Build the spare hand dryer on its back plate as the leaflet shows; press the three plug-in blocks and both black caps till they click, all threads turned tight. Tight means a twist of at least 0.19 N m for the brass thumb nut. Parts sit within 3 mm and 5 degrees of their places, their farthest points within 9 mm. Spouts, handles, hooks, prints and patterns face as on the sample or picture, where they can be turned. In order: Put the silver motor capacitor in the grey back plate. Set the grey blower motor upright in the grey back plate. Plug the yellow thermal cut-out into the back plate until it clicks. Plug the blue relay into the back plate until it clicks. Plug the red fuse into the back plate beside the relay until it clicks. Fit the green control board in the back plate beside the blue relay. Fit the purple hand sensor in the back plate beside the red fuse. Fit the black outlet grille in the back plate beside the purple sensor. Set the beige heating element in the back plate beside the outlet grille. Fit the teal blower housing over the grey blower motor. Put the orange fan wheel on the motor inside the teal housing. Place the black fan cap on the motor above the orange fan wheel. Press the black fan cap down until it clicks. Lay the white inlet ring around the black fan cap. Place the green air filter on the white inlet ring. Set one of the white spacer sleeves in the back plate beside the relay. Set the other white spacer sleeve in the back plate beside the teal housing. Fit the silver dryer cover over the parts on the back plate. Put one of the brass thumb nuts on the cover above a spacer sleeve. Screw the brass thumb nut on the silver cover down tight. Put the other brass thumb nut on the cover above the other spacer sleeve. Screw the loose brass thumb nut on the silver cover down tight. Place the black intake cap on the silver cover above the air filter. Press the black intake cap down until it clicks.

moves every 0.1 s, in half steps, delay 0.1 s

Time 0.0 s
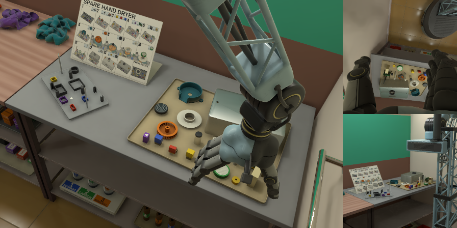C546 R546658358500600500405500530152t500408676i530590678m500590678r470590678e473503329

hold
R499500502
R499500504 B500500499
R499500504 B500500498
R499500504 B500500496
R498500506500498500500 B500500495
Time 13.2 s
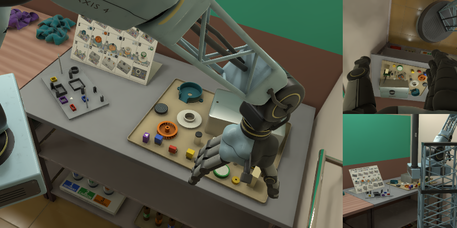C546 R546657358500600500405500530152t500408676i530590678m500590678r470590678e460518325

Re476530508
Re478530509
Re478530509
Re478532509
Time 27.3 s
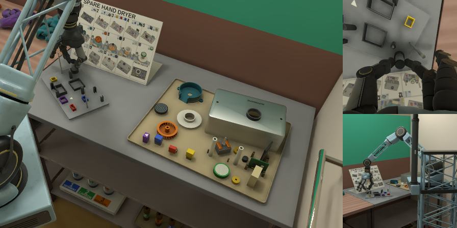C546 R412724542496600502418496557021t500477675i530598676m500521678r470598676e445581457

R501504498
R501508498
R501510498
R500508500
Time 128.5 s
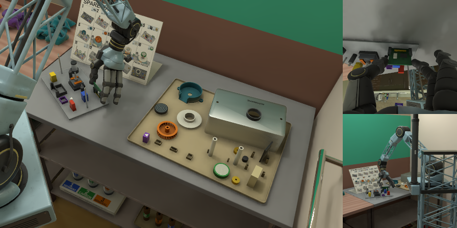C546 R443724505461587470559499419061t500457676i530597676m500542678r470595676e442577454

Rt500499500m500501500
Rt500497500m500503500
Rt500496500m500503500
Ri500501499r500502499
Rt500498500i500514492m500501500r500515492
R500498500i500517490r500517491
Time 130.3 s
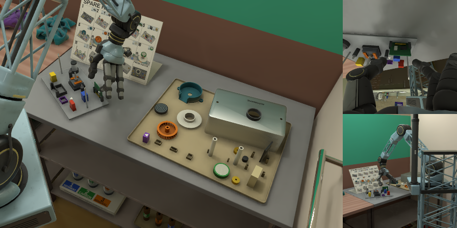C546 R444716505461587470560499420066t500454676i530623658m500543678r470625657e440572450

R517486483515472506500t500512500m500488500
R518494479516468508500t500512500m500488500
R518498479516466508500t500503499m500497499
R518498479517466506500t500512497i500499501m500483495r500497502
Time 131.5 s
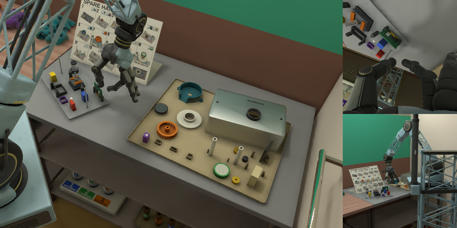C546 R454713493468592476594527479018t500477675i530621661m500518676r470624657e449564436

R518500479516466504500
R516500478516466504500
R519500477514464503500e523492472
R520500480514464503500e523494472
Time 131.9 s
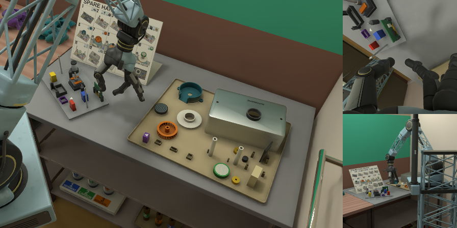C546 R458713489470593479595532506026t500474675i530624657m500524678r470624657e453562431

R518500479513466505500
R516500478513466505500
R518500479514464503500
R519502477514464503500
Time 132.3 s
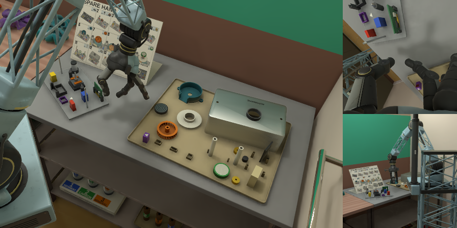C546 R461713485472594481589533533026t500474675i530625657m500524678r470624657e457561425

R516502478514464503500
R518502479512464502500
R518500479512464502500
R518500479512464502500
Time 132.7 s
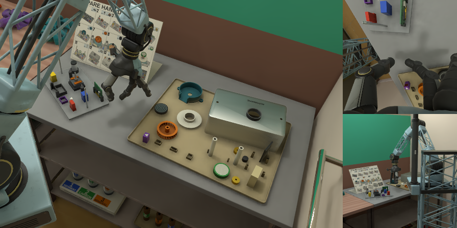C546 R465714481475595483576530558026t500474675i530625657m500524678r470624657e460559420

R518500479512464502500
R518502479512464502500
R518502479512464502500
R518500479513464500500
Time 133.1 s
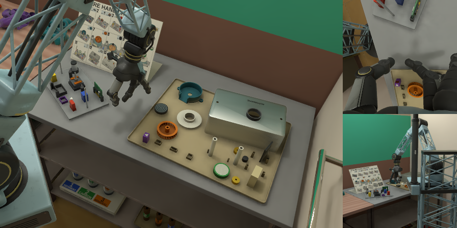C546 R469714477477596485558525578026t500474675i530625657m500524678r470624657e464558415

R519500477511464500500
R516500478511464500500
R518502479510464502500
R518502479510462502500
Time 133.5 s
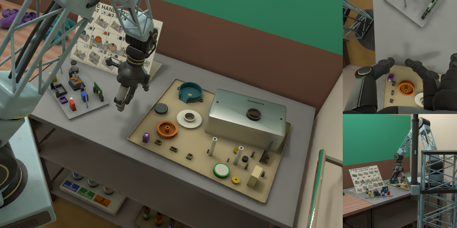C546 R473714472480597488535518592026t500474675i530625657m500524678r470624657e466557409

R518502479511462500500
R518500479509462499500
R518500479509464499500
R518502479509464499500
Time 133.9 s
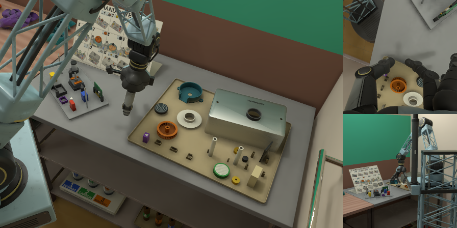C546 R477714468483598490509511599026t500474675i530625657m500524678r470624657e469557404

R518502479509464499500
R518502479509462499500
R518502479509462499500
R517502476509462499500
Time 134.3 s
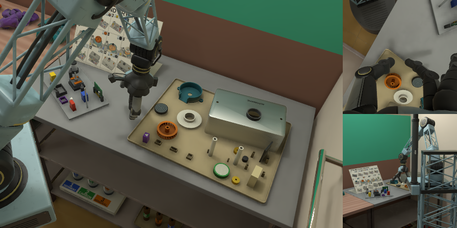C546 R481715464486599493482505598026t500474675i530625657m500524678r470624657e471557398

R516502478509464499500
R518502479507464498500
R518504481507462498500
R518504479508462496500
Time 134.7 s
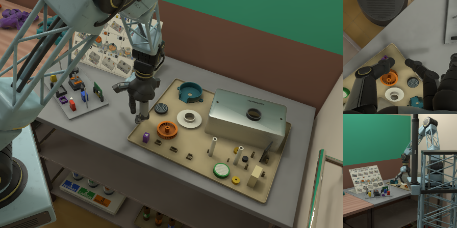C546 R484715460488599495457499590026t500474675i530625657m500524678r470624657e474557393

R518504479508462496500
R518502479508462496500e516504468
R518504479505462498500e517506466
R519506477505464498500e515506469
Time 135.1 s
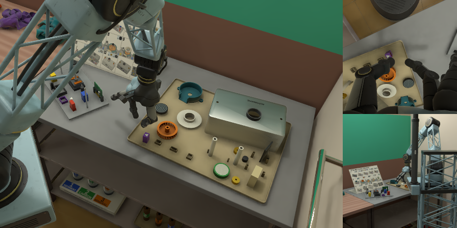C546 R488716456491600498434496575026t500474675i530625657m500524678r470624657e477557387

R516506478506464496500e512506473
R518508479506462496500e512504473
R518510479506464496500e513508475
R514520484505470498500
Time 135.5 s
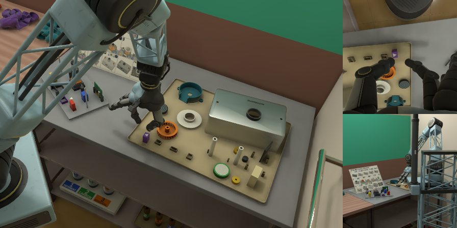C546 R492717452494600500416495554026t500474675i530625657m500524678r470624657e480558380

R509526488503478497500
R505520493
hold
R500500500500500500500
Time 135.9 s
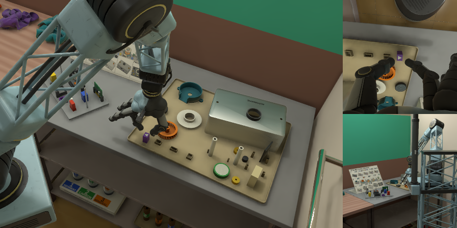C546 R494722449495600501408495539026t500474675i530625657m500524678r470624657e483561378

R500500500
hold
R500502500
R499518502
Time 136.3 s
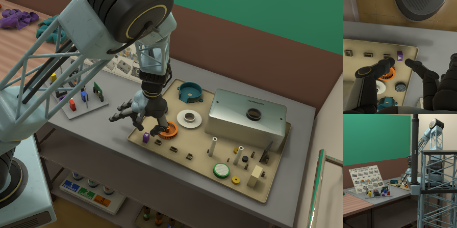C546 R494722449495600501408495539026t500474675i530625657m500524678r470624657e483561378

R499536502
R499542502
R499538502
R500522500
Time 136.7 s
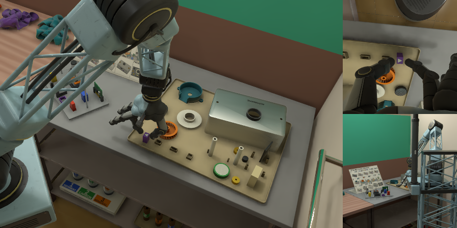C546 R494727450495600501408495539026t500474675i530625657m500524678r470624657e486564382

hold
R499500497
hold
hold
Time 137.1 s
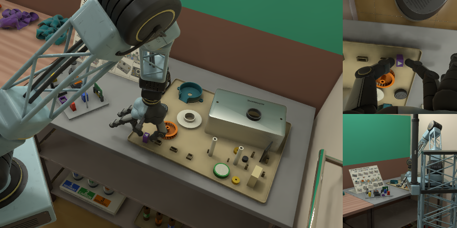C546 R494730450495600501408495539026t500474675i530625657m500524678r470624657e487566384

hold
Rt500503500m500497500
Rt500504500m500495500
hold
Rt500504500m500495500
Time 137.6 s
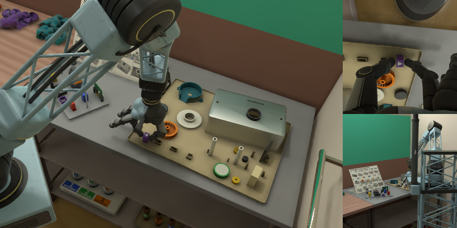C546 R494730449495600501408495539021t500477675i530625657m500521678r470624657e487566384

Rt500504500m500495500
Rt500504500m500495500
Rt500501500m500498499
Rt500503499i500497503m500494497r500497503
Rt500506497i500493506m500490495r500494505
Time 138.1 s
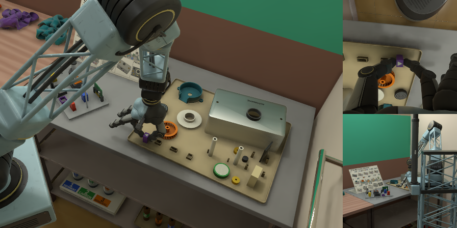C546 R494730449495600501408495539015t500479676i530625657m500518679r470624657e487565384

Ri500493506m500489495r500493506
Rt500507497i500492506m500489496r500492506
Ri500492506r500492506
Ri500492506r500492506
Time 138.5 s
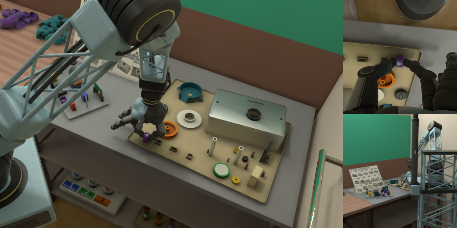C546 R494730449495600501408495539013t500480675i530618663m500516677r470618662e487566384

Ri500492505r500492505
Ri500492505r500492505
R500490500i500492505r500492505
R500474500i500492505r500492505
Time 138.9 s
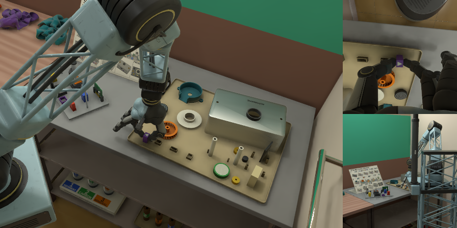C546 R494730449495600501408495539013t500480675i530608669m500516677r470608669e487566384

R500456500i500492505r500492504
R499444502i500494503r500493504
R494430504500498500500r500494503
R484412509500494500500
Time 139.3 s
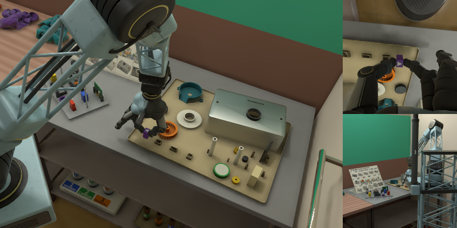C546 R494723449495600501408495540013t500480675i530599675m500516677r470599674e484561380

R469404516500490500500i500498501r500497501
R452408525500484500500
R436426536500478500500
R422444544500472500500
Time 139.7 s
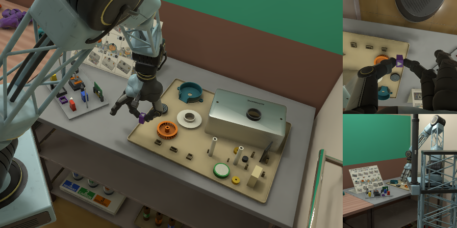C546 R488704452496600501406496533013t500480675i530596676m500516677r470594676e472552374

R411462551500468500500
R403478554499466502500
R402492553499466502500e501504539
R402498553499466502500e504508546
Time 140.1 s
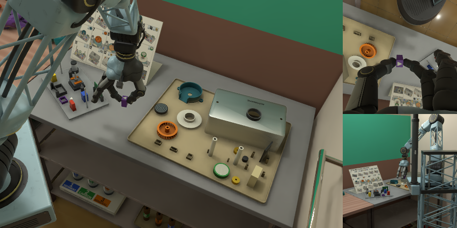C546 R471695462496600500401496512013t500480675i530596676m500516677r470594676e465548377

R403500554500466500500e503510550
R401500555500466500500
R401500555500466500500
R402500553499466502500
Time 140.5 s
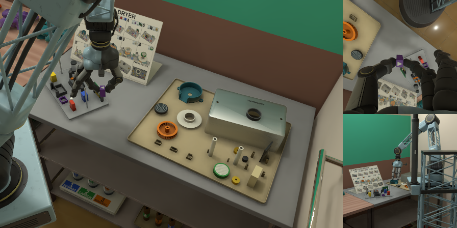C546 R451695473497600499401497488013t500480675i530596676m500516677r470594676e465549388

R403502554499466502500
R404508552500466500500
R409518550500468500500
R413532547501470503500
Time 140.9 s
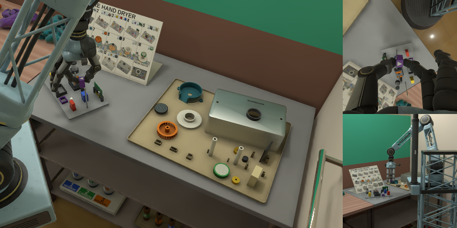C546 R431696484497600497407496464013t500480675i530596676m500516677r470594676e464553402

R423548542501474503500
R436564536500478500500
R450576526500482500500
R468584518502488501500
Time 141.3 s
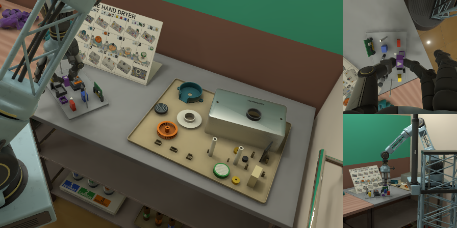C546 R415705492498600496415496447013t500480675i530596676m500516677r470594676e464561420

R482582508502494501500
R490568503e506540547
R497546501e507528528
R503522499e505512510
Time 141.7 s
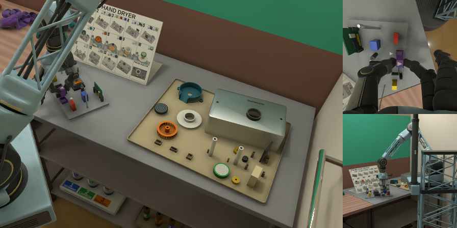C546 R409722495498600496418496442013t500480675i530596676m500516677r470594676e464571434

Re499500502
hold
hold
R498504499
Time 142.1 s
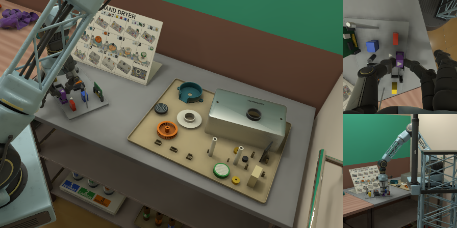C546 R410724495498600496418496442013t500480675i530596676m500516677r470594676e464573435

R494508498
R496510499
R501510498
R503510499
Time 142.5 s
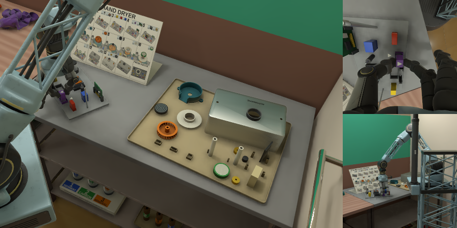C546 R409726495498600496418496442013t500480675i530596676m500516677r470594676e464573437

R501510498
R500506500
hold
hold
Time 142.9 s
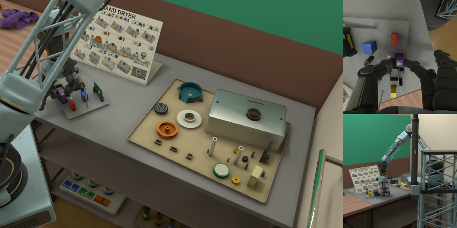C546 R409728494498600496418496442013t500480675i530596676m500516677r470594676e464574438

R500504500
R500508500
R500508500
hold
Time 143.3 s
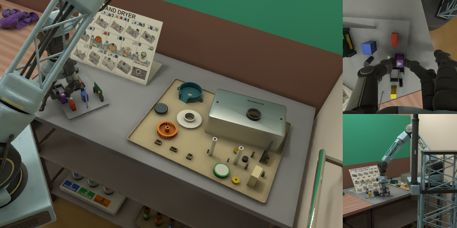C546 R409729495498600496418496442013t500480675i530596676m500516677r470594676e464575438

hold
Rt500506498m500493498
Rt500502499m500497499
Rt500499500m500501500
hold
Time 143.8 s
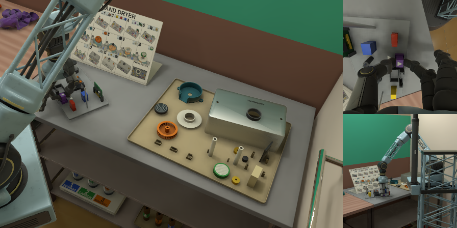C546 R409729495498600496418496442014t500480675i530596676m500517678r470594676e464575438

Rt500499500
Rt500499500m500501500
Rt500498500
Rm500502500
R500498500m500501500
R500486500i500511494m500502500r500511494
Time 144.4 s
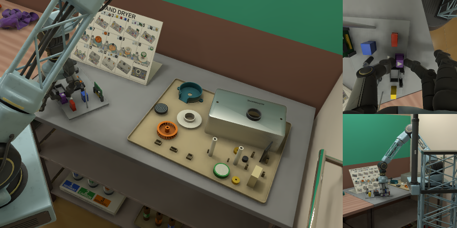C546 R409729495498600496418496442019t500477675i530596676m500519678r470594676e464575438

R500472500i500517490m500502500r500519489
R501466498i500520487r500520488
R501472498i500516489r500518488
R500484500i500513490r500513490
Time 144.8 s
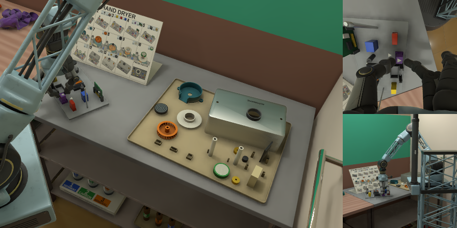C546 R409724494498600497418496442021t500477675i530613666m500521678r470612666e464572436

Rt500499500i500509493r500508494
Rr500505496
Rr500503498
R503496499t500501500i500501499m500499500
R503478499t500504500m500496500
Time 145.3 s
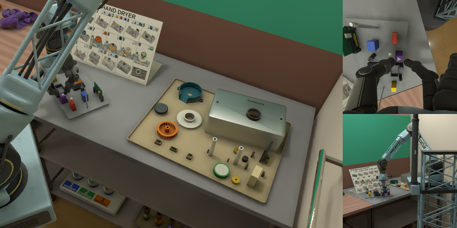C546 R409723495498600496418496442022t500476675i530624658m500521678r470624657e464571434

R504456499500502500500
R517434495501512498500t500499500m500499500
R532424493501522498500t500506498i500497502m500490496r500498501
R548432490500530500500t500500501i500501500m500499500r500500499
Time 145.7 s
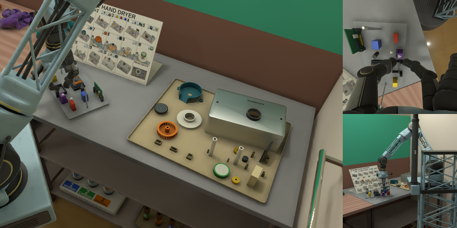C546 R411715494498600497417497445016t500479675i530624657m500518678r470625657e463567429

R557448489498534499500t500502500i500501500m500497499r500500499
R561468490498538499500t500507498i500496503m500489497r500496503
R559478490499540497500t500500501i500501500m500501501r500501500
R562486489499540497500t500499501m500505502r500501500
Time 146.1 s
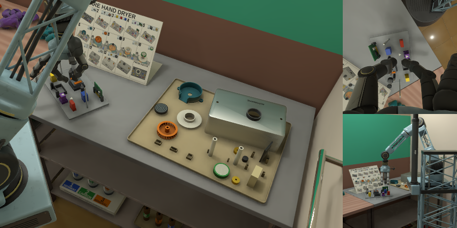C546 R421703493498600497406497466008t500481675i530624658m500513676r470623658e462558416

R564488489499538497500i500503497r500503498
R562494489498538499500i500504496
R562496487499540497500
R562498487499540497500i500503497
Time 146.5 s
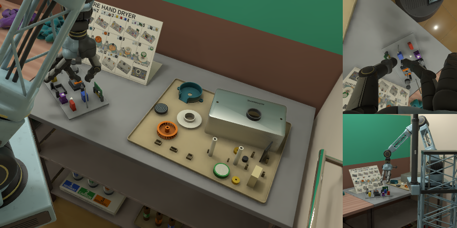C546 R434701490498600497400498493013t500481676i530621661m500517678r470625657e462555410

R562498489499538497500
R562500489499538497500
R562500489499538497500i500503497
R562500489499540497500i500503497e506498485
